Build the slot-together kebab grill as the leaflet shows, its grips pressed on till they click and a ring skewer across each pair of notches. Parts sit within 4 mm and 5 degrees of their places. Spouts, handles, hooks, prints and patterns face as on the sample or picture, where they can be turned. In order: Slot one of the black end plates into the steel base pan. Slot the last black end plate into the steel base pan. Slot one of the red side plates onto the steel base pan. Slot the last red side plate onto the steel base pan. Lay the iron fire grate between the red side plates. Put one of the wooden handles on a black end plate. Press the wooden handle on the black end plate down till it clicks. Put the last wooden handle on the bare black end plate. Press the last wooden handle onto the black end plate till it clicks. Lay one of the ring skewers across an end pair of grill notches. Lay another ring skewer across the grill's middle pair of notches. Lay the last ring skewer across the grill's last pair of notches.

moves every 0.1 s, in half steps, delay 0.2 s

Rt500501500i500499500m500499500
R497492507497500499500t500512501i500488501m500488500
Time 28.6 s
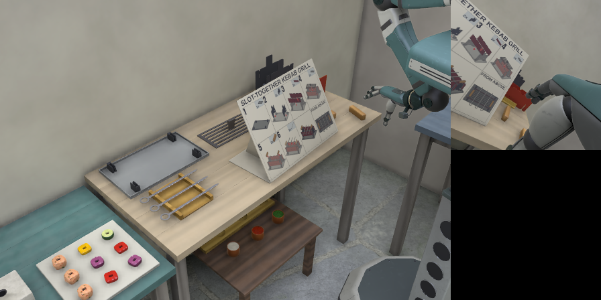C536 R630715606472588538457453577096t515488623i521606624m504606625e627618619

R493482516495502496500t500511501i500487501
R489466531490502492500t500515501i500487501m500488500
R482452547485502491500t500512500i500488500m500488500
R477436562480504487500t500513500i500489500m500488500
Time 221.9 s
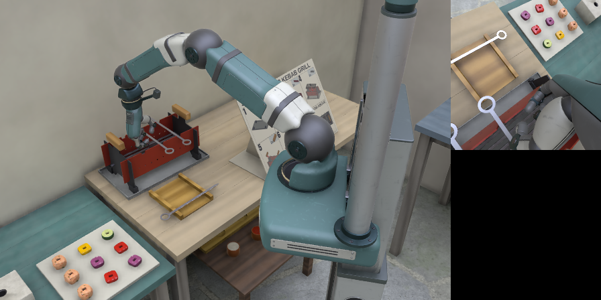C536 R435719569535580548466559427010t517530607i518564607m507543574e485615520

R546552427483436493500
R552556433483436493500
R557556436481436494500
R562556441480438496500
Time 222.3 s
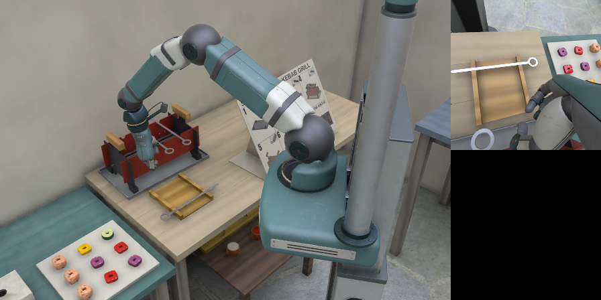C536 R443729552515584551507551414010t517530607i518564607m507543574e484611515

R567554448480440496500
R568552454478444498500
R562544465480452498500
R552536471484460499500
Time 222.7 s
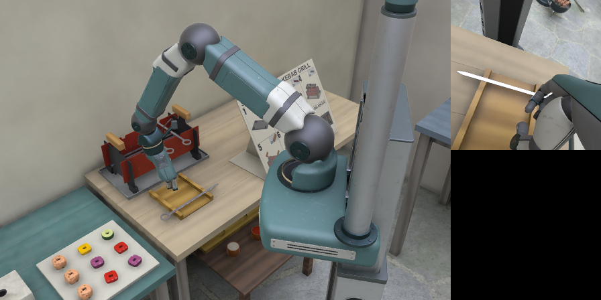C536 R457743539494592540550537422010t517530607i518564607m507543574e484610513

R538524481488472500500
R527516489492482500500
R515508495
R504502499498498500500
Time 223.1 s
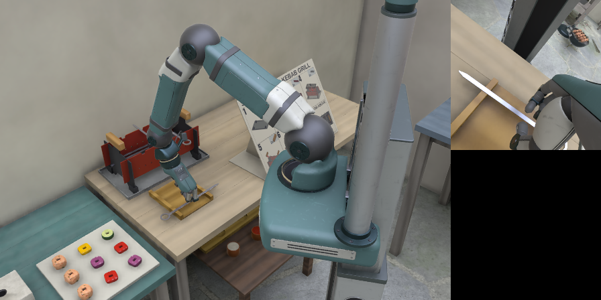C536 R465748534487595529566530431010t517530607i518564607m507543574e484611515

hold
hold
R500516500500498500500
R502530500
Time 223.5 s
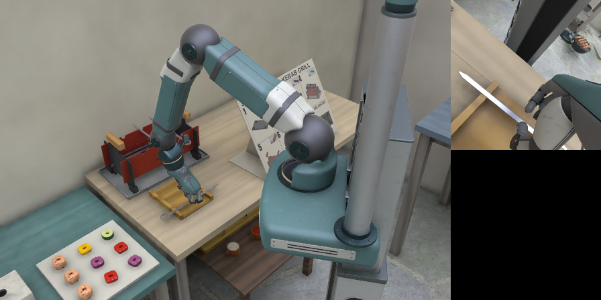C536 R466749533486595527567529432010t517530607i518564607m507543574e484611515

R500536500
R500532500500500500500
R500520498
R500506500
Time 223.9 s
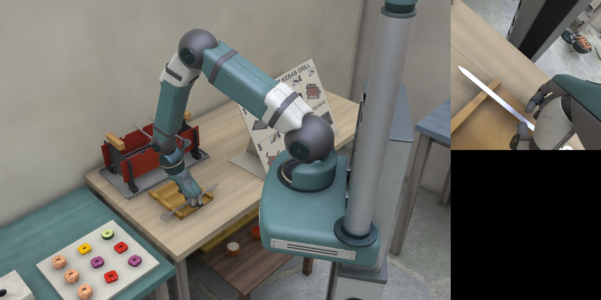C536 R466755533486595527568529433010t517530607i518564607m507543574e482617517

hold
Rt500505500i500495501
hold
hold
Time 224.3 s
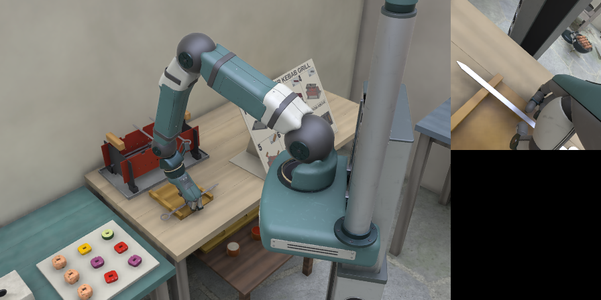C536 R466756533486595527568529433009t517530607i518564608m507543574e482617517

Ri501494500
Rt500501500i501494500
Rt500501500i501494500
Rt500502500i501494499
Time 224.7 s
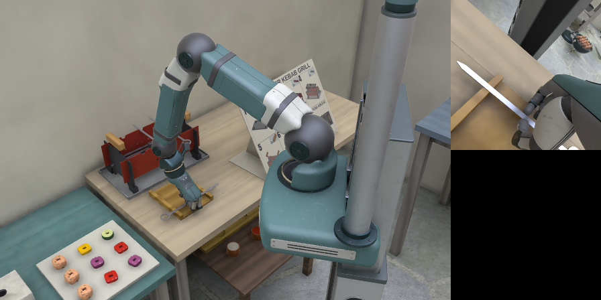C536 R466756533486595527568529433000t517535607i519557609m507543574e482617517

Rt500500499i500498498
Rt500501498i500498498m500500497
Rt501502498i500499498
Rt501504498i501497499m500500497
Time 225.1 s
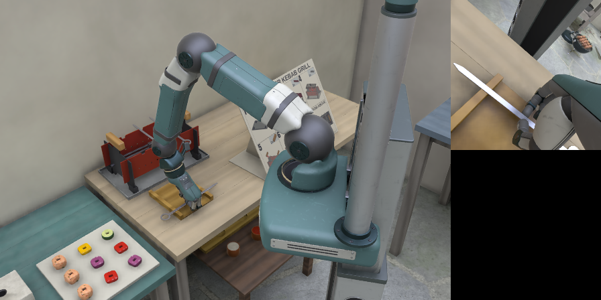C536 R466756533486595527568529433000t517534607i519554608m507544573e482617517

Rm500500497
Rm500500497
R500498500m500500497
R500484500m500500497
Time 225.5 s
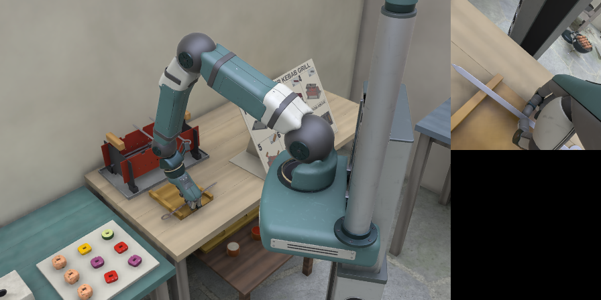C536 R466756533486595527568529433000t518535606i520553608m507544569e482617517

R500464500500502500500t500502500i500498499
R496442501504510499500
R491426504507520497500
R482418509513538494500i500497499
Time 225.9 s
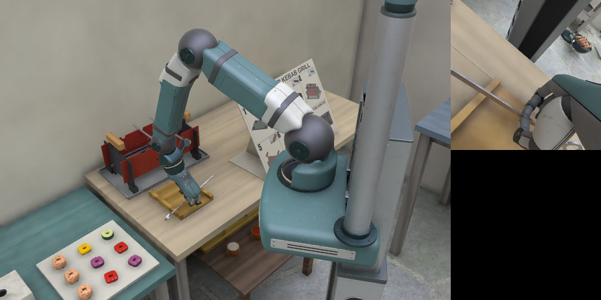C536 R466749533487595529566530431000t518537605i519552607m507544566e484612515

R477420514520554494500
R472430517522564494500t500502499
R470444519522566494500
R470456521522568494500t500503499
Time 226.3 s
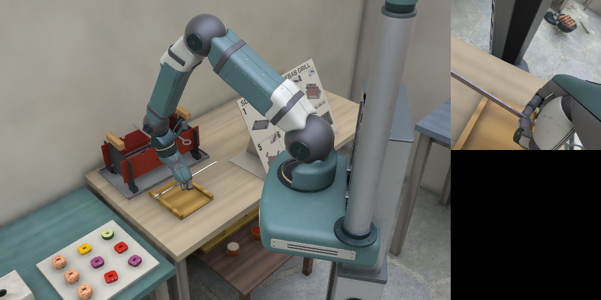C536 R462733537503591542540538417000t518537606i519551608m507544566e489603511

R470462521522568494500
R470466521519568496500
R469470523519568496500
R471472523519568497500
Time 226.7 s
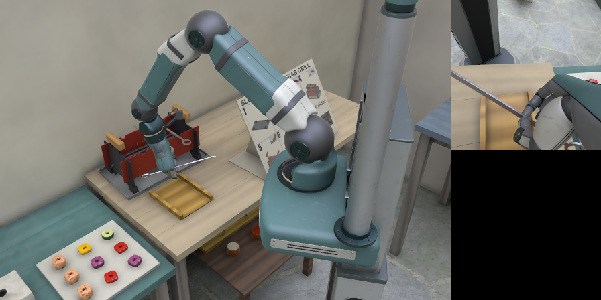C536 R457724541529583548499550413000t518537606i519551608m507544566e489602510

R471474525517568497500
R473476525517570497500
R473478525517570497500
R473480525515568499500
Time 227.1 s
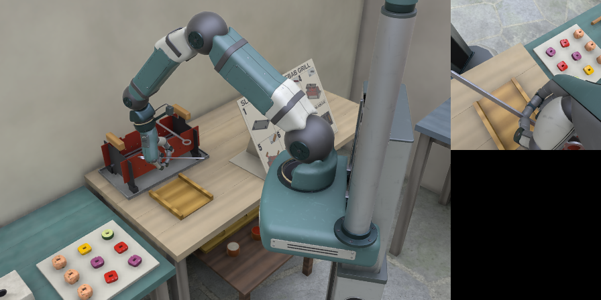C536 R451718546553576537461561431000t518537606i519551608m507544566e489604512

R473482525515568499500
R474482528515570499500
R474482528515570499500
R474482528512570500500
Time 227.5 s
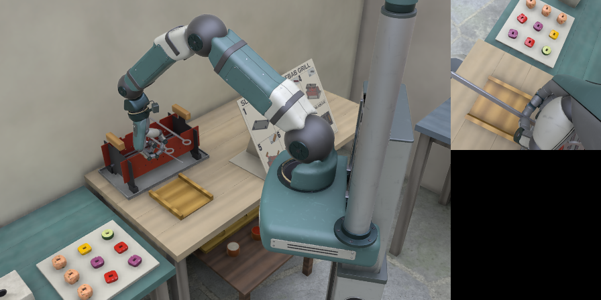C536 R446714551568572510433568470000t518537606i519551608m507544566e488606515

R477484526512570500500
R477484526512570500500
R479486526510570500500
R479486526510570502500
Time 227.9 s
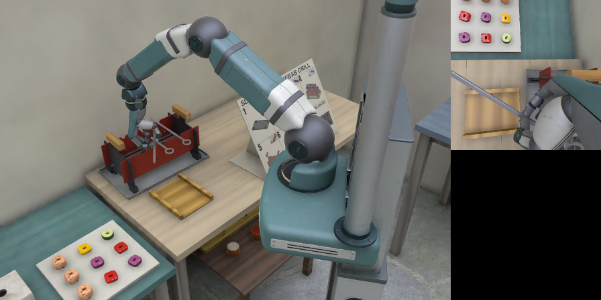C536 R441711555568572485428569507000t518537606i519551608m507544566e489608518

R481486527510568502500
R481486527510570502500
R481488525508570502500
R481490525507570503500
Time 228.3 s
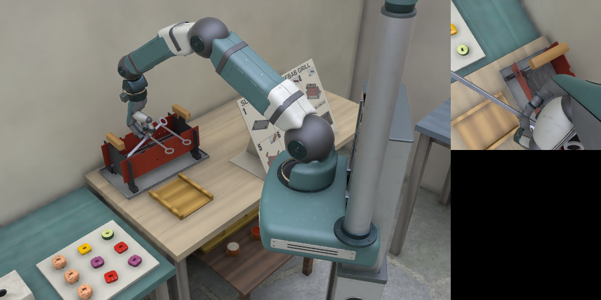C536 R436708559553574459441567545000t518537606i519551608m507544566e490610521

R481492525507570503500
R483492523507570503500
R483494523506570503500
R482498521505570505500
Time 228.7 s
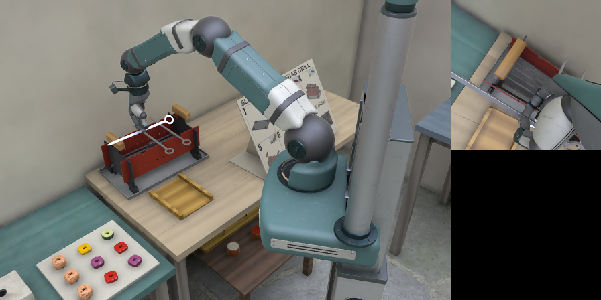C536 R431706564526578443471563572000t518537606i519551608m507544566e491609523

R482500521505570505500
R484504519505570505500
R484506519505570507500
R484512517503566507500
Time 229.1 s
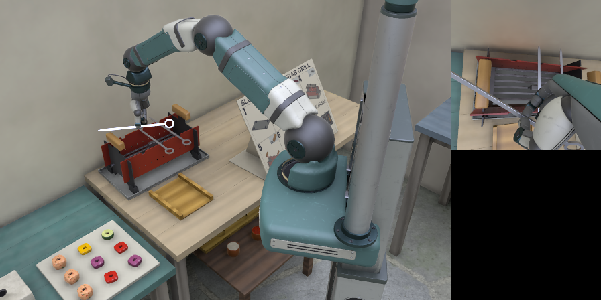C536 R426706568493580441508560580000t518537606i519551608m507544566e492609523

R485516515503562507500
R485528515501562506500
R485536513501560506500
R488550512501550506500
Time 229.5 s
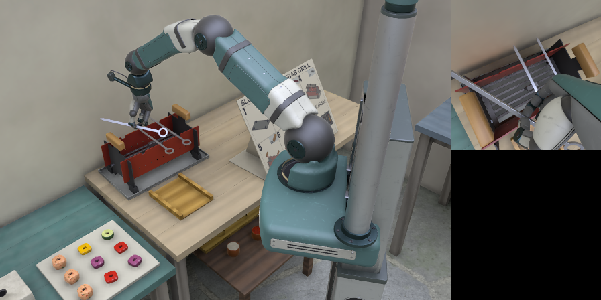C536 R422710572464580453541559569000t518537606i519551608m507544566e492610523

R490560508501538504500
R495554505500522502500
R497540504500510502500
R500520502
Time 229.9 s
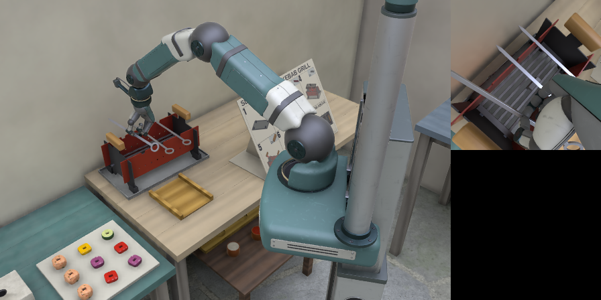C536 R419721575449579465557561555000t518537606i519551608m507544566e489616525

hold
R500500498500500500500
R500500500
R500500500
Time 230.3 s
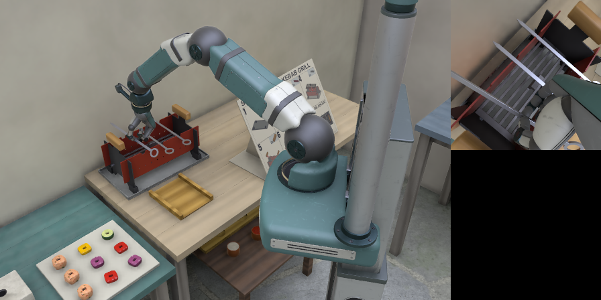C536 R419724575448579466558561554000t518537606i519551608m507544566e488617525

R503502494498508498500
R506506489496516497500
R507508487496518497500
R504508489496516497500
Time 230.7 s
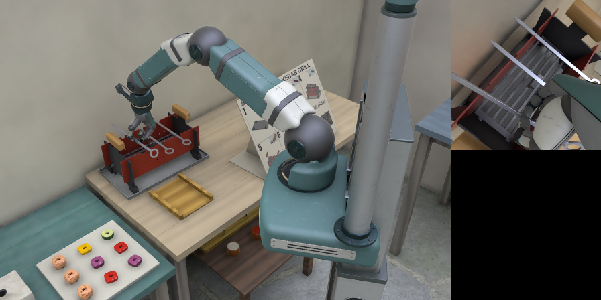C536 R420725574447579469562561549000t518537606i519551608m507544566e488617525

R503510493496510497500
R503514496
R500514500500502500500
R500514500
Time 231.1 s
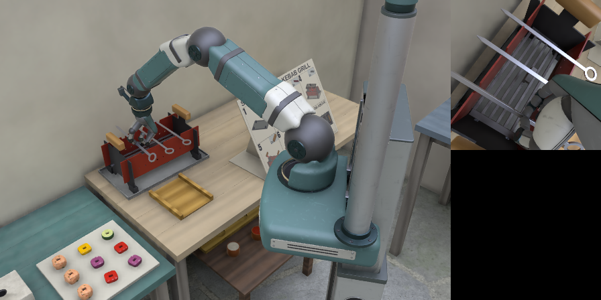C536 R420727572446579471566561544000t518537606i519551608m507544566e488618525

R500512500
R500510500
hold
hold
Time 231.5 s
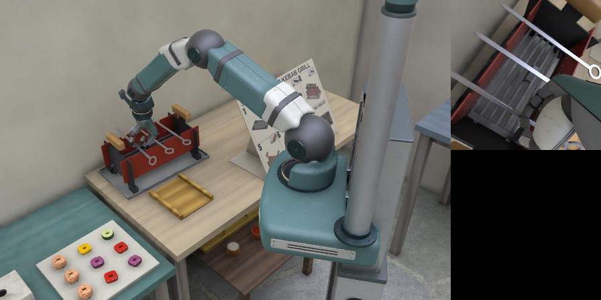C536 R420729572446579471566561544000t518537606i519551608m507544566e487619525

hold
Rt500501499i500499499
Rt499500500i500499500
Rt500498500i500502500
Rt500495501i499504500
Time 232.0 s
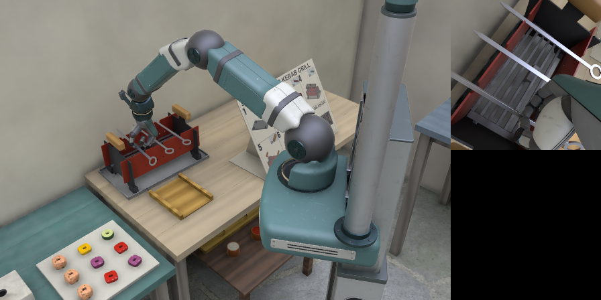C536 R420729572446579471566561544000t517537606i519552608m507544566e487619525

Rt500490500i498513499m500500502
Ri498513499m500500505
Rt500497500i499509500
Ri500503500m500500505
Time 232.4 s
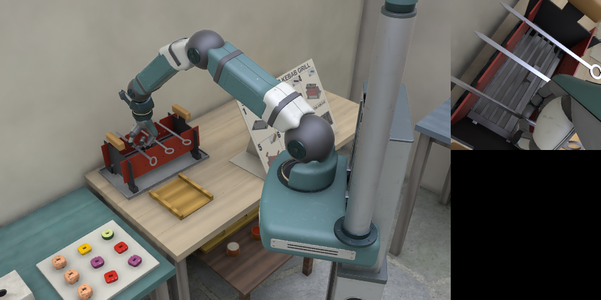C536 R420729572446579471566561544009t517529606i518562607m507543568e487619525

Rm499500504
Ri500499500
hold
Rm500500501
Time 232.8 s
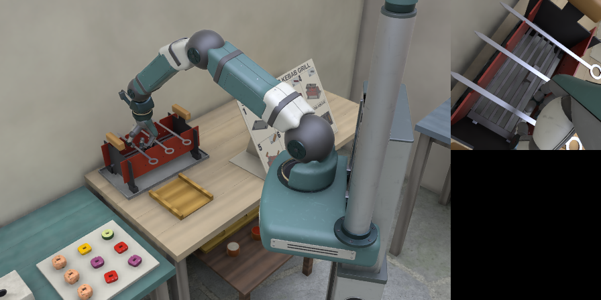C536 R420729572446579471566561544010t517529606i518565607m506543573e487619525

R500496500
R502492500
R504482503
R506466503
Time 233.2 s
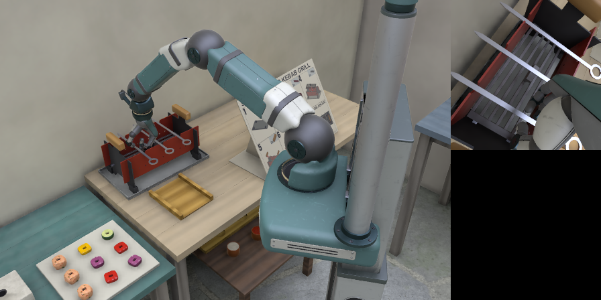C536 R420729572446579471566561544009t517530606i518565608m506543574e487619525

R506466503
R504482503
hold
R500500500
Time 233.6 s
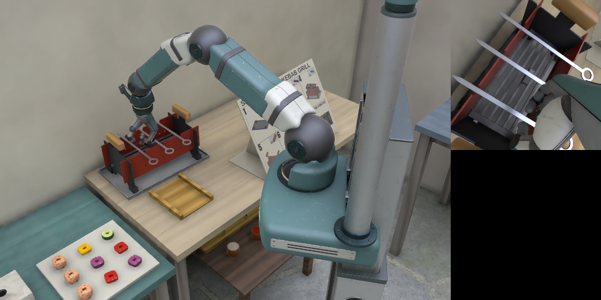C536 R421723573446579471566561544009t517530606i518565608m506543574e489615525

hold
R504498491
R512500478
R524500460
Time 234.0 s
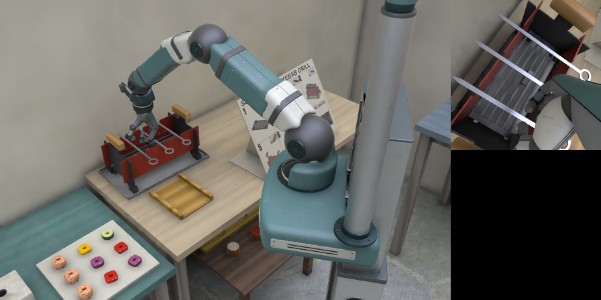C536 R421723573446579471566561544009t517530606i518565608m506543574e489615524

R536498442
R547496425
R553498414
R548498420
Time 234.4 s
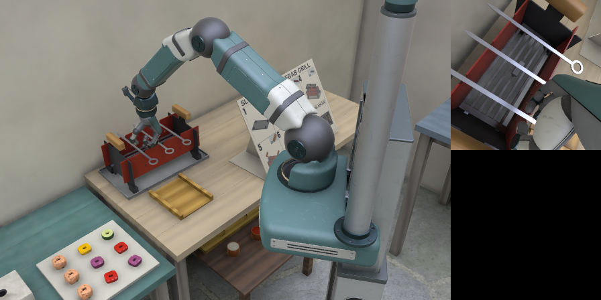C536 R427723564446579471566561544009t517530606i518564607m506543574e492605519

R541502433
R529512455
R515526476
R503530493
